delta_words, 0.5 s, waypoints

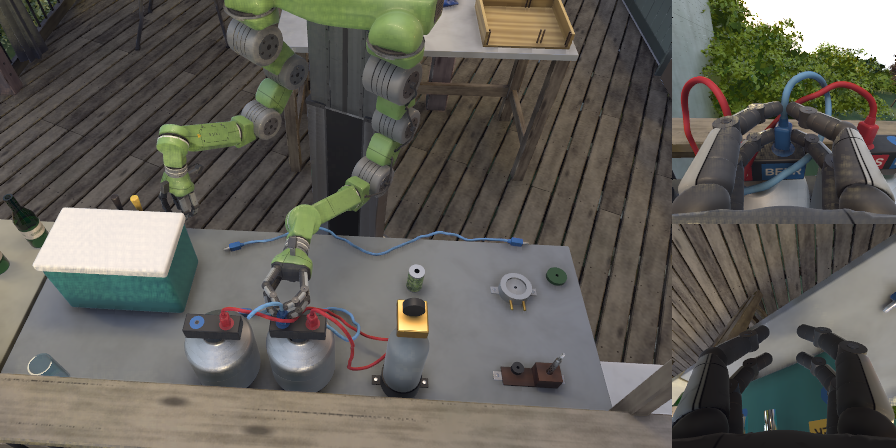R -473 1153 970, -15 98 -16, 80 2 -60, 30, tips 18 -23 147, 18 22 147, -18 22 147, -18 -22 147. L -123 965 540, -13 -4 -99, -99 -3 13, 3, tips 18 9 144, 18 -9 144, -18 -16 145, -18 14 145. Base. Camera 2033, -1 78 62, 100 1 0

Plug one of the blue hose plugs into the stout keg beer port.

R down 1 near 4 tipaway 0 open 1t500500500i500501500m500501500r500499500 L down 4 near 5 tipaway 0 close 3t500476485i500536475m500543472r500460474 B500500500
